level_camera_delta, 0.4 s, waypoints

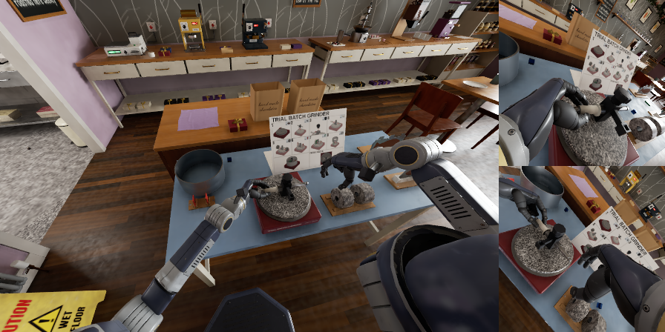R 291 456 359, 0 100 0, -53 0 85, 50, tips 15 14 124, 24 79 125, 6 79 125, -10 40 66, -22 39 59. L 70 557 384, 88 44 20, 23 0 -97, 13, tips 15 -32 125, 24 -60 125, 6 -60 126, -10 -43 58, -22 -41 53. Base. Camera 692, 0 73 68, 100 0 0

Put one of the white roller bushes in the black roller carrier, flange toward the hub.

R500500500500500500500t500500500i500500500m500500500r500500500l500500501 L502500501500500500487t501495498i500502499m500503499r500501501l500500500 B500500500
